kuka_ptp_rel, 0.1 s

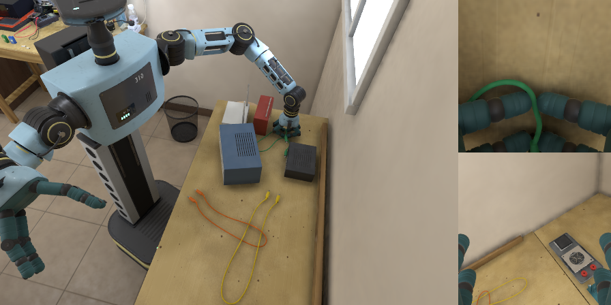R joints 8 73 49 128 -101 89 -49, 430 -400 499, 90 2 -44, -11 -96 -27, 112, tips 19 -66 131, 19 66 131, -19 66 131, -19 -66 131. L joints 82 66 -114 74 96 -60 -147, 467 473 -6, 0 -1 -100, 90 44 -1, 2, tips 19 9 109, 19 -10 109, -19 -10 109, -19 10 109. Torso joints 707. Base. Camera 753 -423 946, -35 54 -77, 83 56 2

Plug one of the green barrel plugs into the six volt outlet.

L: GRIP(17.3)
L: SET_thumb({thumb_x 0.0, thumb_y 1.6, thumb_z 0.4})
L: SET_index({index_x 0.0, index_y -1.5, index_z 0.2})
L: SET_middle({middle_x 0.0, middle_y -1.7, middle_z 0.1})
L: SET_ring({ring_x 0.0, ring_y 1.5, ring_z 0.3})
